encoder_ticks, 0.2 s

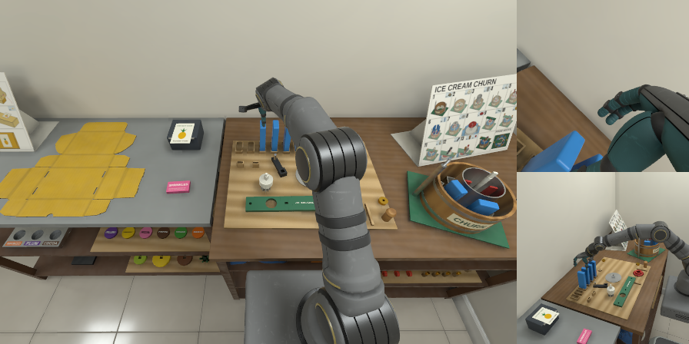R joints -15 40 0 71 -23 27 32, 671 140 1027, 14 0 -99, 99 -1 14, 65, tips 13 0 104, 20 78 105, 5 78 105. Torso joints 577. Base. Head 0 52. Camera 16 160 1542, 61 0 -79, 0 -100 0
1879,2503,2046,2852,1786,2358,2407,65,13,0,104,20,78,105,5,78,105,577,0,0,2048,2047,2641

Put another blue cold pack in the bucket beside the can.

1872,2520,2039,2848,1783,2343,2419,65,13,0,105,20,78,105,5,79,105,577,0,0,2048,2046,2640
